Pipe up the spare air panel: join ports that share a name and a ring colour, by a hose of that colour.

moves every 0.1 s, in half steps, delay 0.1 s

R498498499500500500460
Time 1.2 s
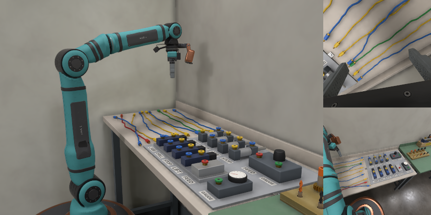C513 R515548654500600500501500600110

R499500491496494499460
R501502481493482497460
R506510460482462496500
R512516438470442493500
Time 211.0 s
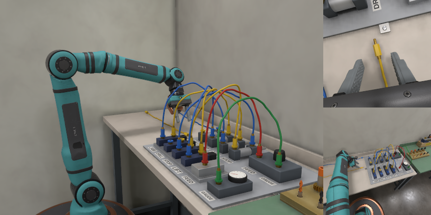C513 R527599610519588457408500461050

R501520492498498499474
R506542483498496499500
R511558476496494499500
R512562474
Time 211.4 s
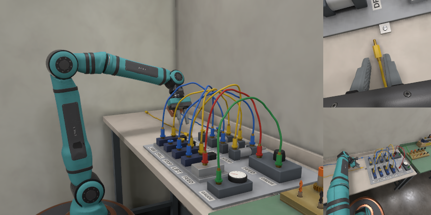C513 R528603609519588456408500460024

R510556474499496497500
R508546478
R504530484
R501514492
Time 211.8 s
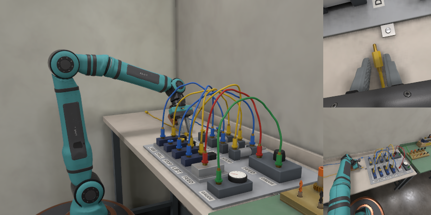C513 R530612605521587456409501458024

hold
hold
R498498499500500500476
hold
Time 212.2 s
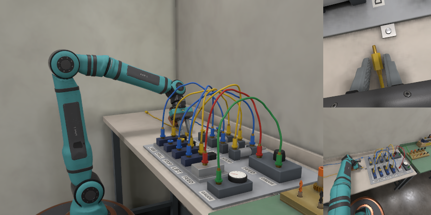C513 R530614604521587456409501458024

hold
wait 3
R498476499
R495452496503502499500
R479424488512510490500
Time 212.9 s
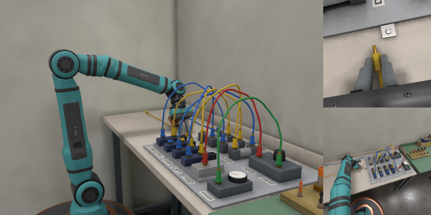C513 R530613604521587456409500458015

R457410478527522480500
R428414465545536470500
R407430452561548463500
R394446448570556462500
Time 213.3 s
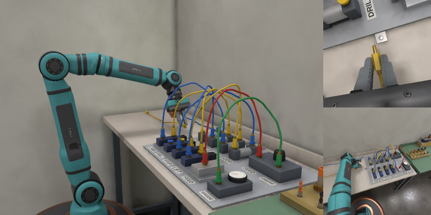C513 R525601601525590464406513468015

R394456448573558465500
R399460450573556470500
R410464456567550476500
R422468462558542483500
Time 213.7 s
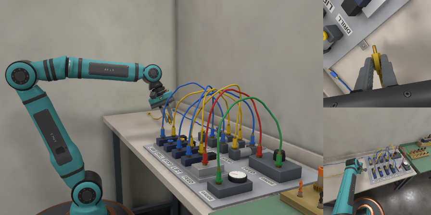C513 R508593593536593492407537509015

R433474469549536488500
R438476471546532491500
R441476469546532491500
R447478472543528495500
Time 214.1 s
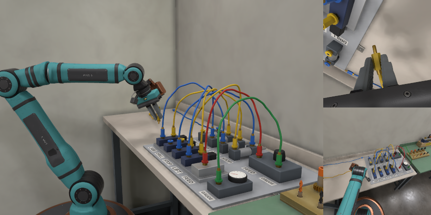C513 R496588587545589512416537541015

R452480474540526496500
R458482476537522499500
R460482475537522499500
R460482475535520498500
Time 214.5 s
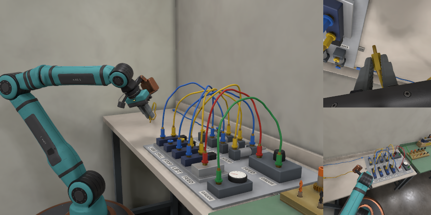C513 R487585582550583525425527561015

R461484473535520498500
R468486467533520497500
R481488454531520497500
R494490442527520495500
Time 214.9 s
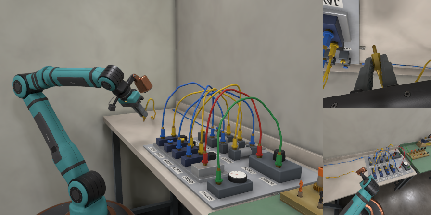C513 R481582578555576535433514573015

R504492431526520493500
R509494424524520492500
R527496403522522487500
R547500381518524481500
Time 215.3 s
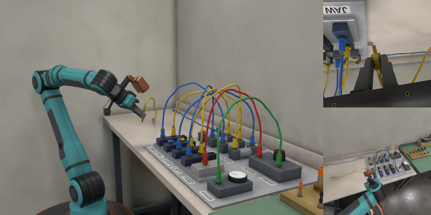C513 R481581568562567540442505582015

R565502360517526478500
R573504354515526476500
R586506383514522480500
R597510423511516483500
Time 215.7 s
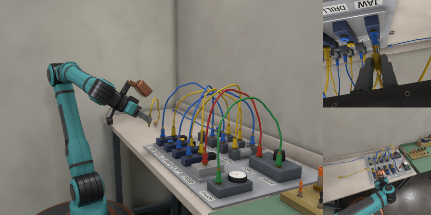C513 R490581548574556537454502589015

R605512471506510489500
R609514506503506493500
R605516528
R597520536
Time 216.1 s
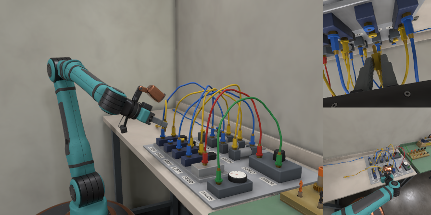C513 R506583539580549534461500592015

R572526529
R545532521
R521528512
hold
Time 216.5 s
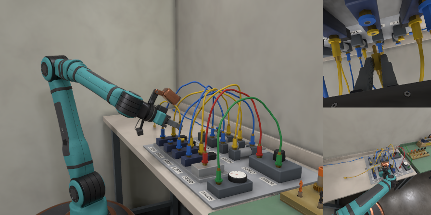C513 R519587543581548534461501592015

hold
hold
hold
hold
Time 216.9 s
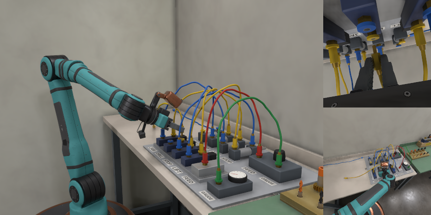C513 R521589544581548534461501592015

hold
R497504501502500501500
R497512501504500500500
R497516501
